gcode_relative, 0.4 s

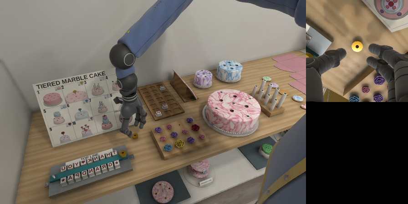R 671 -157 917, 0 0 -100, 4 -100 0, 44, tips 0 -34 176, 15 33 178, -15 32 178. Camera 244 271 1563, 46 -62 -64, -82 -57 -3

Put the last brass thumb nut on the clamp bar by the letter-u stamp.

G91 G1 X1.7 Y-0.2 Z-14.6 A0.1 B0.0 C6.0 S44.1
